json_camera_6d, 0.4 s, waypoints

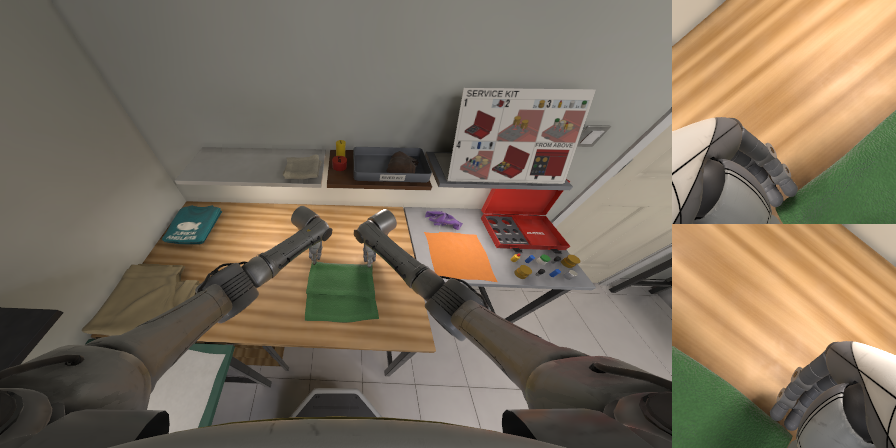R 134 155 928, -4 95 32, 1 -32 95, 26, tips 15 29 134, 25 72 135, 7 72 136, -11 73 131. L -84 145 934, -3 95 32, -12 31 -94, 26, tips 15 -30 134, 24 -72 135, 6 -72 135, -11 -72 132. Base. Head 0 48. Camera 847, 0 -66 -75
{"right": {"position": [0.134, 0.155, 0.928], "rotation": [-0.999, -0.044, -0.005, 0.009, -0.317, 0.949], "gripper": 0.026, "thumb": [0.015, 0.029, 0.134], "index": [0.025, 0.072, 0.135], "middle": [0.007, 0.072, 0.136], "ring": [-0.011, 0.073, 0.131]}, "left": {"position": [-0.084, 0.145, 0.934], "rotation": [0.993, 0.064, -0.101, -0.116, 0.310, -0.944], "gripper": 0.026, "thumb": [0.015, -0.030, 0.134], "index": [0.024, -0.072, 0.135], "middle": [0.006, -0.072, 0.135], "ring": [-0.011, -0.072, 0.132]}, "base": [0.000, 0.000, 0.000], "head": [-0.002, 0.839]}

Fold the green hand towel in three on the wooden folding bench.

{"right": {"position": [0.136, 0.137, 0.910], "rotation": [-0.999, -0.044, -0.005, 0.009, -0.316, 0.949], "gripper": 0.026, "thumb": [0.015, 0.029, 0.134], "index": [0.025, 0.071, 0.135], "middle": [0.007, 0.072, 0.135], "ring": [-0.011, 0.073, 0.131]}, "left": {"position": [-0.087, 0.128, 0.917], "rotation": [0.993, 0.064, -0.101, -0.116, 0.309, -0.944], "gripper": 0.026, "thumb": [0.015, -0.029, 0.134], "index": [0.024, -0.072, 0.135], "middle": [0.006, -0.072, 0.135], "ring": [-0.011, -0.072, 0.132]}, "base": [0.000, 0.000, 0.000], "head": [-0.001, 0.839]}
